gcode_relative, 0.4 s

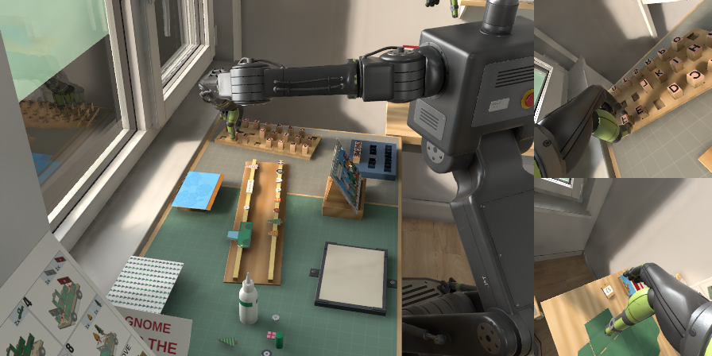R 448 -203 364, 0 0 -100, 100 0 0, 96, tips 15 -12 123, 21 106 124, 4 106 125, -13 107 122, -28 104 102. L 532 419 35, 0 1 -100, -74 68 0, 5, tips 15 -31 124, 16 -59 126, 7 -44 71, -10 -40 63, -21 -39 57. Base. Camera -885 923 853, 77 -33 -55, -39 -92 1

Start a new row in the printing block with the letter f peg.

T2 G91 G1 X-7.8 Y-13.2 Z46.5 A-0.1 B0.0 C-2.8 S0.0
T2 M100 (middle) 0.0 -0.1 -2.7
T2 M100 (ring) 0.1 0.1 -2.5
T2 M100 (little) -0.3 -0.3 -2.5
